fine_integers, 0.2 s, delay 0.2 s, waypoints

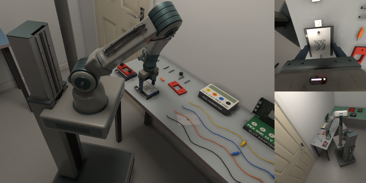R 288 287 845, -1 1 -100, 65 76 0, 83. Base. Camera 382 -634 1617, -12 74 -66, 98 19 4
28796,28682,84507,-10873,-29328,-103,8341,0,0,0

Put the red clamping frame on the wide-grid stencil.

32526,30440,90507,-11053,-29385,-21,8341,57,0,-8
